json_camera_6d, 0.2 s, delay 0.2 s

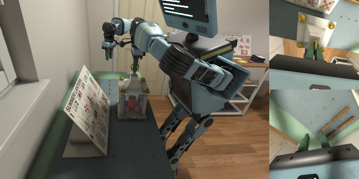R -190 -236 1188, -9 86 51, -44 43 -79, 33. L 2 -117 879, -10 85 51, -11 -52 85, 6. Base. Camera 1514, 8 -86 -51
{"right": {"position": [-0.190, -0.236, 1.188], "rotation": [0.896, 0.292, -0.334, -0.435, 0.428, -0.792], "gripper": 0.033}, "left": {"position": [0.002, -0.117, 0.879], "rotation": [-0.988, -0.028, -0.151, -0.114, -0.521, 0.846], "gripper": 0.006}, "base": [0.000, 0.000, 0.000]}

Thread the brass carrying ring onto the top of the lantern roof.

{"right": {"position": [-0.190, -0.236, 1.188], "rotation": [0.896, 0.292, -0.334, -0.435, 0.428, -0.792], "gripper": 0.033}, "left": {"position": [0.001, -0.111, 0.883], "rotation": [-0.988, -0.028, -0.151, -0.114, -0.522, 0.846], "gripper": 0.000}, "base": [0.000, 0.000, 0.000]}
